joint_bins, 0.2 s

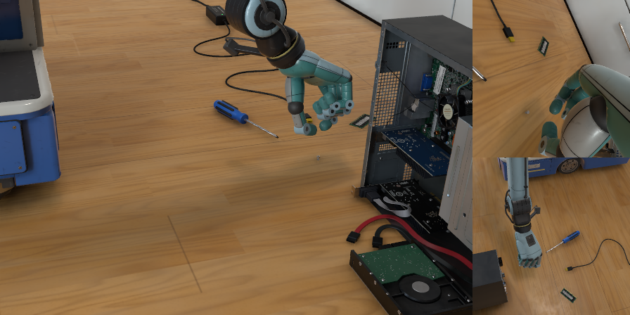R joints -81 86 38 38 -15 -21 -22, 345 720 63, 30 10 -95, -40 92 -3, 6, tips 21 39 128, 22 73 130, 7 52 88, -12 48 79, -25 47 71. Camera 1283 236 573, -83 29 -47, 32 95 3

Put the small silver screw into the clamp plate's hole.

128 134 121 127 128 133 156 12 128 128 128 128 128 128 128 128 128 128 128 128 128 128 128
